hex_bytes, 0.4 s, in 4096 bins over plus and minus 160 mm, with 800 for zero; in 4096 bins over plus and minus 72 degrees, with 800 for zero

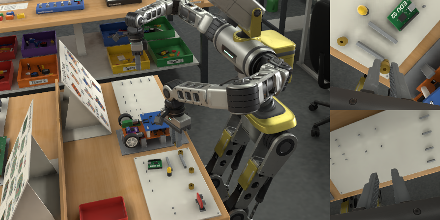R -156 798 1674, 0 100 0, -14 0 99, 23. L -1 875 1201, 0 100 0, -59 0 81, 17. Base. Camera 948, -2 53 85, 100 5 0

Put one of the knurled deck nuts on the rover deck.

800800800800800800CAD674ABA6BF806808492FF3800800800
